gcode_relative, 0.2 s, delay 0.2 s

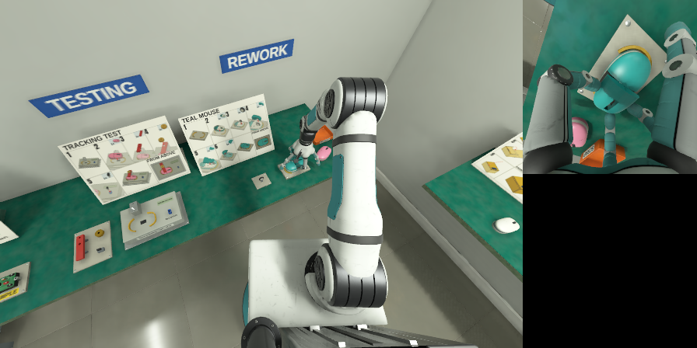R 624 -26 45, 0 0 -100, 99 12 0, 52, tips 0 -35 138, 103 -33 136, 21 30 137, -17 25 134, -90 -29 146. Base. Camera 14 185 870, 54 -1 -84, -2 -100 0

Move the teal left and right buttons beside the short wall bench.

G91 G1 X0.2 Y-0.5 Z5.2 A0.0 B0.0 C0.0 S36.4
